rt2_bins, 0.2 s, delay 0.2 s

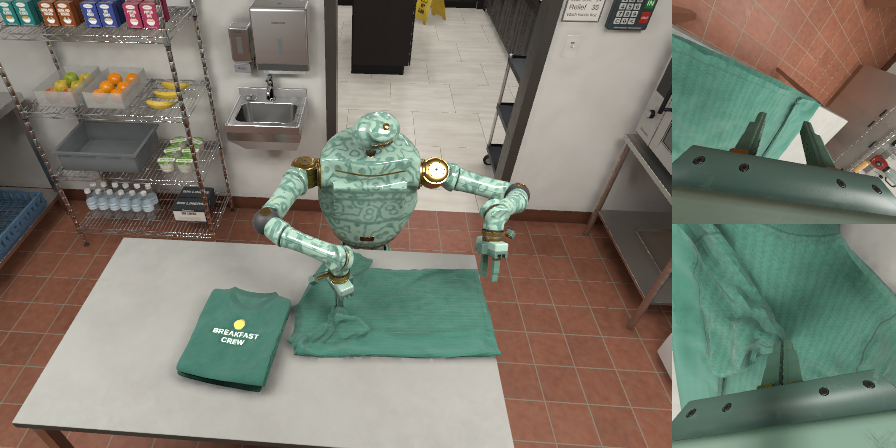R 557 -111 58, 0 1 -100, -87 -49 -1, 2. L 513 380 143, 50 -2 -87, 83 29 47, 48. Base. Camera 1569 -104 1297, -75 -1 -66, -1 100 0

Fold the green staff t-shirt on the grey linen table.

0 128 128 128 128 128 127 255 128 128 128 128 128 128 143 128 128 128
